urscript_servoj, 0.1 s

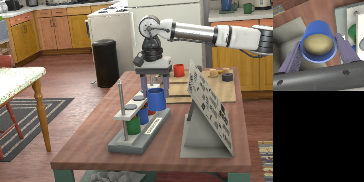R joints -68 100 82 61 85 102 104, 748 386 1084, 0 0 -100, 99 -15 0, 61. Torso joints 679. Base. Camera 530 1575 1501, 22 -92 -31, -98 -20 -10
servoj([-1.1929, 1.7488, 1.4255, 1.0710, 1.4841, 1.7845, 1.8234])
rq_move(114)
set_torso([0.679])
set_base([0.000, 0.000, 0.0000])

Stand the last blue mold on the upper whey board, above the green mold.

servoj([-1.1914, 1.7502, 1.4254, 1.0722, 1.4837, 1.7856, 1.8208])
rq_move(124)
set_base([0.001, -0.002, 0.0000])
